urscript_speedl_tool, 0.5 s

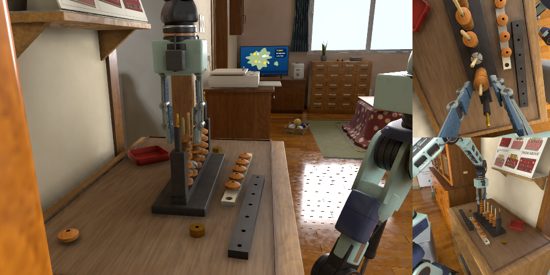R -50 177 667, 0 100 1, 99 0 -16, 44. Base. Camera 339, 0 27 96, 100 2 0

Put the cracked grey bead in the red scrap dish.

speedl(in_tool([0.010, 0.000, -0.066, 0.00, 0.00, 0.00]), a=5)
rq_move(174)
set_base([0.000, 0.000, 0.000])
